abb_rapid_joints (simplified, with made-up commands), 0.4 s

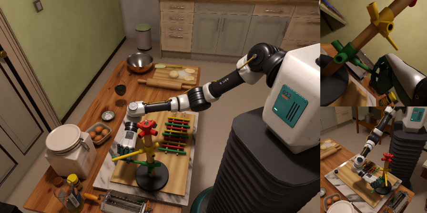R joints 25 27 64 95 -72 -93, 546 -256 890, 39 44 -81, 29 77 56, 0, tips 17 36 106, 19 57 108, 7 45 63, -10 43 56, -22 41 51. Torso joints 432. Base. Camera 573 282 1712, -24 -69 -69, -93 36 -3
MoveAbsJ [24.8,27.5,64.4,95.4,-72.5,-92.9], v10, fine, tool0;
g_MoveTo 0.0;
Set_thumb [17.1,36.3,105.6];
Set_index [19.0,56.6,108.1];
Set_middle [6.7,44.9,62.6];
Set_ring [-10.0,43.2,55.8];
Set_little [-22.1,41.5,50.5];
Set_torso [432.1];
Set_base [0.0,0.0,0.0];

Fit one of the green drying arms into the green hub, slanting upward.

MoveAbsJ [23.3,27.3,67.9,92.2,-71.5,-89.9], v40, fine, tool0;
Set_thumb [19.2,51.9,96.5];
Set_index [21.7,41.2,97.7];
Set_middle [6.7,45.3,63.1];
Set_ring [-10.0,43.4,55.7];
Set_little [-21.8,41.5,50.4];
Set_base [0.0,-0.2,0.0];
